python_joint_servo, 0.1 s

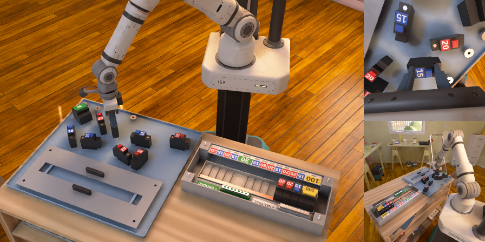R joints 49 44 99 0 37 17, 427 -418 892, 0 0 -100, -91 -41 0, 39. Torso joints 556. Base. Camera 1563 72 2003, -72 -14 -68, -18 98 -2
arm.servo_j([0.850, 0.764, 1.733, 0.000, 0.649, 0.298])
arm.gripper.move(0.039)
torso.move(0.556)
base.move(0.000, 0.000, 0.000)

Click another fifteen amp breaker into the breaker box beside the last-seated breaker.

arm.servo_j([0.794, 0.658, 1.786, 0.000, 0.703, 0.258])
arm.gripper.move(0.000)
